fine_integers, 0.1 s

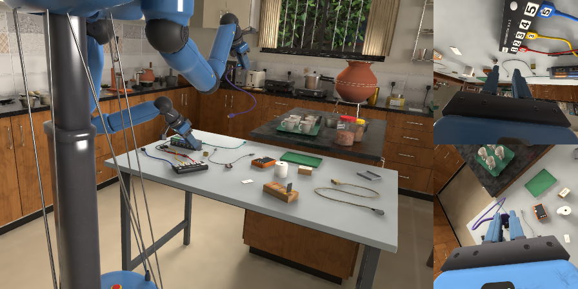R 708 52 456, 62 6 -78, -15 -97 -19, 19. L 407 44 126, 63 -12 -77, 18 98 0, 31. Base. Camera -474 -1009 556, 67 68 -30, 73 -68 6
70830,5242,45553,-28335,3111,-9697,1866,40725,4407,12567,2272,24391,-796,3058,0,0,0

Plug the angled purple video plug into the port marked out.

70837,5237,45558,-28322,3112,-9706,26,40721,4421,12570,2267,24409,-807,3058,-6,2,1
